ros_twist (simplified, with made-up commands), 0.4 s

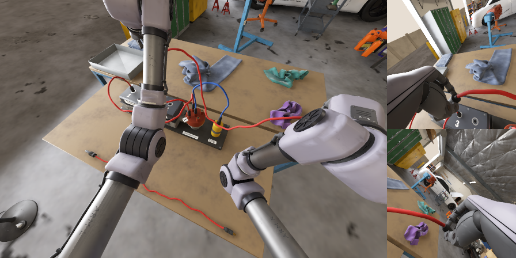R 431 -351 413, 35 -44 -83, 77 -37 52, 3, tips 15 33 124, 21 57 125, 5 45 63, -12 43 56, -28 40 51. L 718 128 423, 9 -15 -98, -95 -31 -5, 3, tips 14 -33 124, 21 -57 125, 5 -45 63, -12 -43 56, -28 -40 51. Base. Head 0 59. Camera 228 -1 697, 52 0 -86, 0 -100 0

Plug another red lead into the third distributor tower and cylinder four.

right_twist: {linear: {x: 0.000, y: 0.000, z: 0.000}, angular: {x: 0.00, y: 0.00, z: 0.00}}
right_gripper: {position: 0.000}
right_thumb: {thumb_x: 0.000, thumb_y: 0.000, thumb_z: 0.000}
right_index: {index_x: 0.000, index_y: 0.000, index_z: 0.000}
right_middle: {middle_x: 0.000, middle_y: 0.000, middle_z: 0.000}
right_ring: {ring_x: 0.000, ring_y: 0.000, ring_z: 0.000}
right_little: {little_x: 0.000, little_y: 0.000, little_z: 0.000}
left_twist: {linear: {x: 0.000, y: 0.000, z: 0.000}, angular: {x: 0.00, y: 0.00, z: 0.00}}
left_gripper: {position: 0.000}
left_thumb: {thumb_x: 0.000, thumb_y: 0.000, thumb_z: 0.000}
left_index: {index_x: 0.000, index_y: 0.000, index_z: 0.000}
left_middle: {middle_x: 0.000, middle_y: 0.000, middle_z: 0.000}
left_ring: {ring_x: 0.000, ring_y: 0.000, ring_z: 0.000}
left_little: {little_x: 0.000, little_y: 0.000, little_z: 0.000}
cmd_vel: {linear: {x: 0.002, y: -0.004}, angular: {z: 0.001}}
head: {pan: 0.00, tilt: 0.00}
